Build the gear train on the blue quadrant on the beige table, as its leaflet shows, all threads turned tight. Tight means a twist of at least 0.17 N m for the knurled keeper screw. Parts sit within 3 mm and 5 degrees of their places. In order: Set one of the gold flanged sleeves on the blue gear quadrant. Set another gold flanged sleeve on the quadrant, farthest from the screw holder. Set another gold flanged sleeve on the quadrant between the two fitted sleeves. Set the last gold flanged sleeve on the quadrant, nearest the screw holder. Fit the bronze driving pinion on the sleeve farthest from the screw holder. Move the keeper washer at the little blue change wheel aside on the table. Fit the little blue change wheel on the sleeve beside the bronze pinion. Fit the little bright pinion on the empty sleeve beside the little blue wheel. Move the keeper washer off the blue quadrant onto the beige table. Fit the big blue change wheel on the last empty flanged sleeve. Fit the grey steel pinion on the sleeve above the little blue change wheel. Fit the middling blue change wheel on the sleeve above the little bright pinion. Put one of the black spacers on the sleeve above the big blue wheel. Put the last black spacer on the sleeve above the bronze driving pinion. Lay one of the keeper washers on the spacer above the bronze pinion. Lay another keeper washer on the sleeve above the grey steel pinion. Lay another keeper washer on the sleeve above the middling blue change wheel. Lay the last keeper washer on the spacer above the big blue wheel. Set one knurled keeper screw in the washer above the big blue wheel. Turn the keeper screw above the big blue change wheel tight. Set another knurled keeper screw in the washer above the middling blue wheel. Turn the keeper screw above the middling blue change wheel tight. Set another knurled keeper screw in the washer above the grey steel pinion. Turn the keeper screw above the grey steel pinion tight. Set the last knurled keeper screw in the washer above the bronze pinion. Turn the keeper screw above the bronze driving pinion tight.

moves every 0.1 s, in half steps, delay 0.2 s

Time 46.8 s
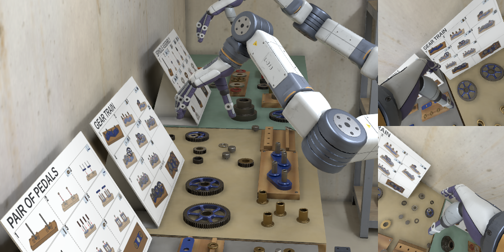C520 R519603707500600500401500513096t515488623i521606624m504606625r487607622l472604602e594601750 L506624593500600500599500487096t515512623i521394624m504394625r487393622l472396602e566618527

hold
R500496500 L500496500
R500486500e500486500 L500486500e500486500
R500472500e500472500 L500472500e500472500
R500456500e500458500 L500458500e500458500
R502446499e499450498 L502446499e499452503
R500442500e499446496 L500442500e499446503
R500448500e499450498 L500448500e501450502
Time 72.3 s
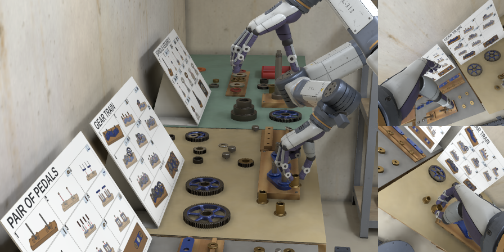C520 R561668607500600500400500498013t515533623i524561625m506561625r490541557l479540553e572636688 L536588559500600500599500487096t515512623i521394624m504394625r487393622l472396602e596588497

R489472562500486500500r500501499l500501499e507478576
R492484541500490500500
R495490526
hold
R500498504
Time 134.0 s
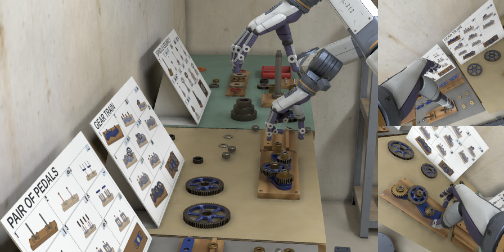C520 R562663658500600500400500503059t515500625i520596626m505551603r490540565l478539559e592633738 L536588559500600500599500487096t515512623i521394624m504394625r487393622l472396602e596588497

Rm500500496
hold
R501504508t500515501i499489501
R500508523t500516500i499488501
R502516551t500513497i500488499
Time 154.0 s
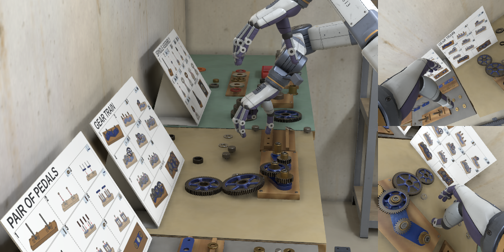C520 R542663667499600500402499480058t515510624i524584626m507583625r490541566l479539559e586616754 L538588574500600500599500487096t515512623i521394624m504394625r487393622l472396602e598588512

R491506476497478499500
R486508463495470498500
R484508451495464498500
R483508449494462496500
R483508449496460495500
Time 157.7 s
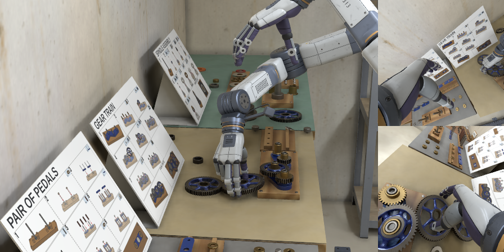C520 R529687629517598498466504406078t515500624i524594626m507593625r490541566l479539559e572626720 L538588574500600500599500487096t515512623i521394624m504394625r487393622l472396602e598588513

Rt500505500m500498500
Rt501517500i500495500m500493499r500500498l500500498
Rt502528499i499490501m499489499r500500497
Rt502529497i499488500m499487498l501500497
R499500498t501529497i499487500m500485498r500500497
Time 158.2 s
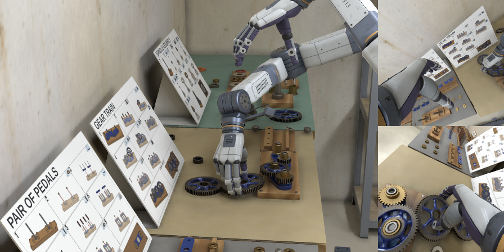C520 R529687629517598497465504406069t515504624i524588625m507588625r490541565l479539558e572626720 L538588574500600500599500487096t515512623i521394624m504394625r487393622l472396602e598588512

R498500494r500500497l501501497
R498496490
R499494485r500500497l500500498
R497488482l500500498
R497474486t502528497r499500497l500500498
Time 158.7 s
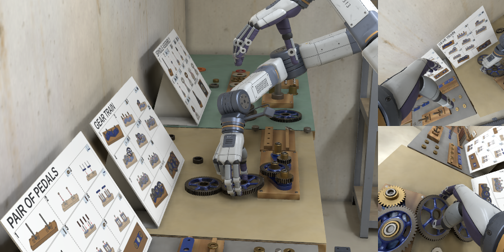C520 R529686628517598498465504406068t515505625i524588625m507588625r491541561l480540554e572626720 L538588574500600500599500487096t515512623i521394624m504394625r487393622l472396602e598588513

R500458494
R504438505
R507426514501502502500r500501499l500501499
R522430541501508504500
R540444568503514507500e517460592
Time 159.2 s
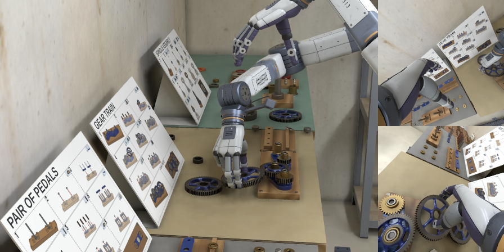C520 R529678626517599497465503406068t515505625i524588625m507588625r490540558l479540552e570623719 L538588574500600500599500487096t515512623i521394624m504394625r487393622l472396602e598588512

R556464592504520509500t503528497r500501499l500501499e534466613
R563472600502522510500e546470617
R566480603504522509500e557480613
R564482602504520509500r500501499e565482604
R562482598505520509500e570484596
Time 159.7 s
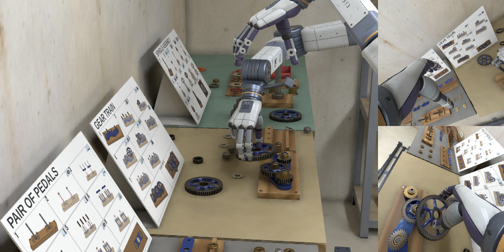C520 R540668645509600497452502412068t516505625i524588625m507588625r490542556l478542551e576615741 L538588574500600500599500487096t515512623i521394624m504394625r487393622l472396602e598588512

R559484593505520507500e573486588
R552486581505518507500e566486569
R541490564504514505500
R526492541503508503500
R515494524503504501500
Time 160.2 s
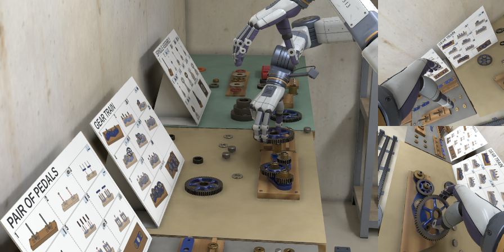C520 R553664667501600499438500422068t516505625i524588625m507588625r490543556l478542550e594611764 L538588574500600500599500487096t515512623i521394624m504394625r487393622l472396602e598588512

R507496512
R504496505t500528497
hold
hold
hold
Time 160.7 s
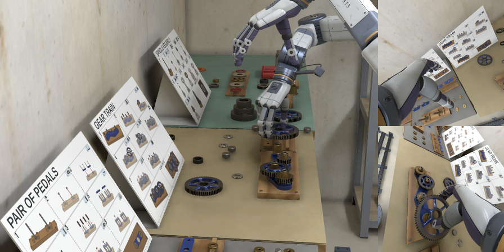C520 R556664672500600500436500423068t516505625i524588625m507588625r490543556l478542550e600610769 L538588574500600500599500487096t515512623i521394624m504394625r487393622l472396602e598588512

R501510502
R499522503
R500536504
R501538502
R500538500
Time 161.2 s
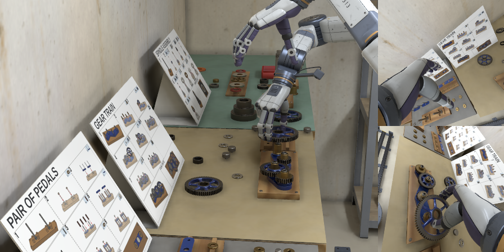C520 R556667673500600500436500423068t516505625i524588625m507588625r490543556l478542550e600611769 L538588574500600500599500487096t515512623i521394624m504394625r487393622l472396602e598588512

R502534499
R500528500
R500528500
R500520500
R500514500
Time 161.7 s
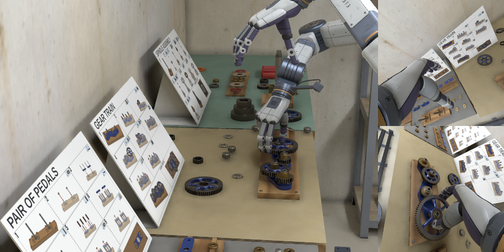C520 R556676673500600500436500423068t516505625i524588625m507588625r490543556l478542550e601616768 L538588574500600500599500487096t515512623i521394624m504394625r487393622l472396602e598588512

R499506498
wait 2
R500498500
hold
R500500500500502500500t500514499i499494500m500492499
Rt500499500i500499500m500499500
Rt500498500i500502500m500502500
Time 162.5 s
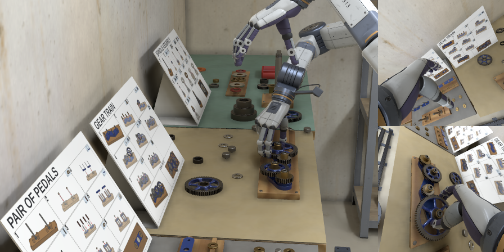C520 R556679673500600500436500423068t516505625i524588625m507588625r490543556l478542550e602618768 L538588574500600500599500487096t515512623i521394624m504394625r487393622l472396602e598588512

Rt500497500i500504500m500504500
Rt500495500i500508500m500508500r500499502l500499501
Rt500495500i500506500r500497503l501498505
Rt500497500m500503500r500498506l500499504
Rr500499504l501498504
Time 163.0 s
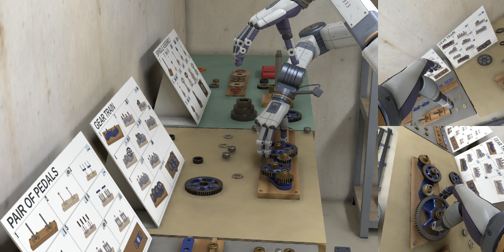C520 R556679673500600500435500424081t516499624i524595626m507595625r490542557l478541551e602618768 L538588574500600500599500487096t515512623i521394624m504394625r487393622l472396602e598588512

Rt500501500l500499504
R500498500r500500502l500499504
R500490500r500500502l500500503
R500478500r500500502
R493470505r500500502
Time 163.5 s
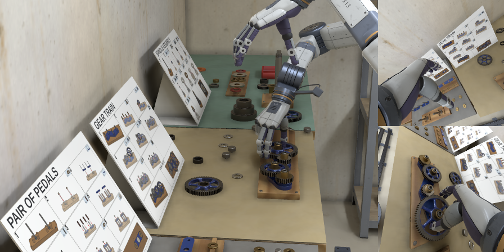C520 R556679673500600500435500424083t516498624i524596626m507596625r490540563l478539558e602618768 L538588574500600500599500487096t515512623i521394624m504394625r487393622l472396602e598588512

R478468517500504500500r500500502e498472507
R455474534500508500500
R430482552500514500500
R415490564500516500500
R406496569500518500500
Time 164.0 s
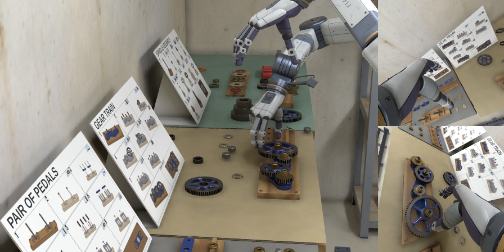C520 R551672677500600500433500426083t516498624i524596626m507596625r490540565l478539559e602614769 L538588574500600500599500487096t515512623i521394624m504394625r487393622l472396602e598588512

R404498568500518500500
R400500563500520500500
R397500556500520500500e475492484
R394502548500520500500e465494475
R392502543501518502500e458498467
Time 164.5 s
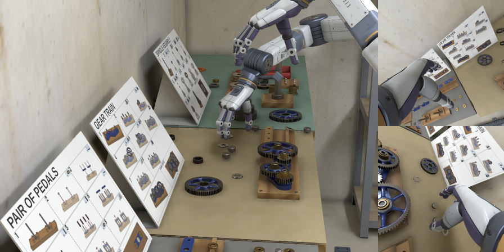C520 R527671693500600500422500438083t516498624i524596626m507596625r490540565l478539559e601611770 L538588574500600500599500487096t515512623i521394624m504394625r487393622l472396602e598588512

R389500533501518502500e452504458
R386500526501518502500e447504449
R383500518501520502500e440506437
R386504515503518501500e439504429
R389508512503518501500
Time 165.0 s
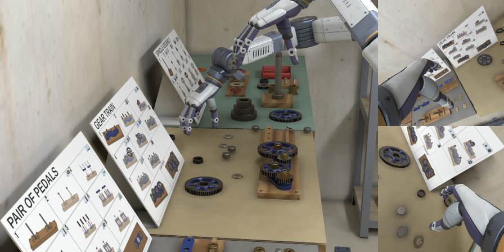C520 R500672703500600500413500451083t516498624i524596626m507596625r490540565l478539559e590611761 L538588574500600500599500487096t515512623i521394624m504394625r487393622l472396602e598588512

R399514510501516502500
R419522505501514502500
R446526503501510502500
R470524500
R488518502
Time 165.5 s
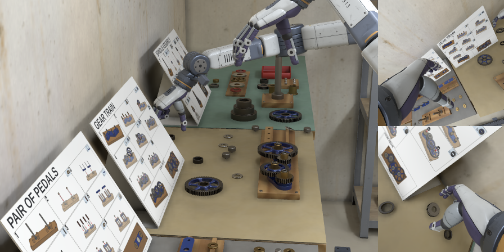C520 R477675705500600500407500463083t516498624i524596626m507596625r490540565l478539559e576613742 L538588574500600500599500487096t515512623i521394624m504394625r487393622l472396602e598588513

R496512501
hold
hold
hold
R500500500
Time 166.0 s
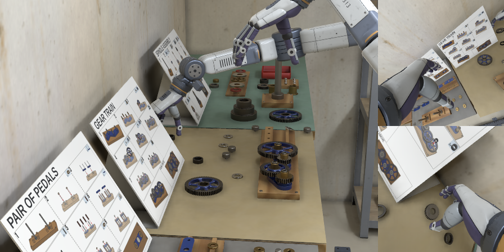C520 R474678706500600500407500464083t516498624i524596626m507596625r490540565l478539559e574615736 L538588574500600500599500487096t515512623i521394624m504394625r487393622l472396602e598588513

hold
R500502500t499505500i500495500m500494500
R500514500i500490500m500490500
R501530502t500505500i500496500m500495500
R503542501t500505500i500496500m500495500
R503546501t500505500i500497500
R500538500i500498500
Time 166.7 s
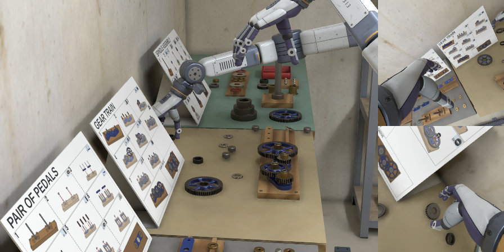C520 R474682706500600500407500464070t515503624i524589626m507588625r490540565l478539559e574617735 L538588574500600500599500487096t515512623i521394624m504394625r487393622l472396602e598588513

R500526500t501512500i499494500m499494499r500501498l501501498
Rt500504500i500498500m500498500r499500500l501500500
R500504500t500498500i500501500m500502500r500500501l500500501
Ri500502500
Rm500502500r500500501
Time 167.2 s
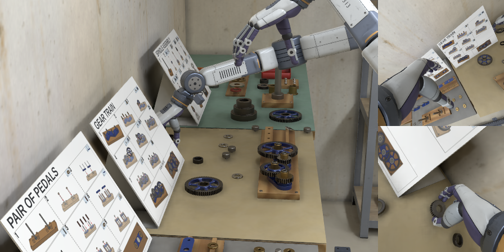C520 R474689706500600500407500464055t515513624i524584626m506583625r490540565l479539559e574621732 L538588574500600500599500487096t515512623i521394624m504394625r487393622l472396602e598588513

hold
Rt500512500i500489500m500488500
hold
Rt500511500i500489500m500489500
Rt500502499i500501499m500500499r500500499l501500499
Rt501511498i500498499m500497498r500500497l501500497
